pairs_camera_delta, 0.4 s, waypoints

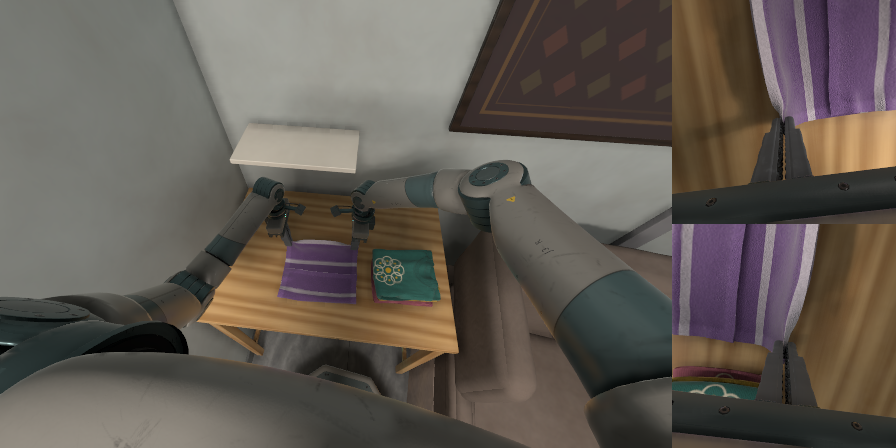R 66 77 925, -8 60 79, 7 -79 61, 4. L -174 65 939, 7 61 79, -7 79 -61, 4. Base. Head 14 54. Camera 870, 0 -58 -81

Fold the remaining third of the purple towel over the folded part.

R: position x=-3 y=+10 z=-39 rotation rx=+3.9 ry=-0.6 rz=+0.4 grip=-4 | L: position x=-3 y=+11 z=-38 rotation rx=+4.3 ry=+0.7 rz=-0.5 grip=-2 | base forward=+0 left=+0 turn_left=+0.1 | head pan=+0.1 tilt=+0.0
